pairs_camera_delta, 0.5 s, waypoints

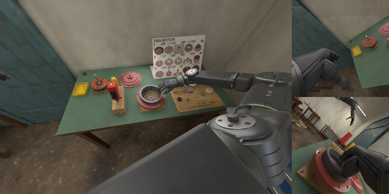R 105 -28 628, -49 55 68, -86 -15 -49, 20, tips 12 23 105, 17 56 105, 4 55 105, -10 56 103, -23 57 92. L -445 -32 296, 0 60 80, 46 71 -54, 81, tips 13 10 103, 18 -89 104, 3 -90 105, -11 -90 102, -24 -88 86. Base. Camera 570, 0 -60 -80

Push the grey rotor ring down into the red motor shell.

R: position x=+0 y=-12 z=-17 rotation rx=+0.0 ry=-0.1 rz=+0.0 grip=+1 thumb thumb_x=+0 thumb_y=+0 thumb_z=+0 index index_x=+0 index_y=+1 index_z=+0 middle middle_x=+1 middle_y=+0 middle_z=+0 ring ring_x=+0 ring_y=+0 ring_z=+0 little little_x=+0 little_y=+0 little_z=+0 | L: position x=+0 y=+0 z=+0 rotation rx=+0.1 ry=+0.0 rz=+0.0 | base forward=+0 left=+0 turn_left=+0.0
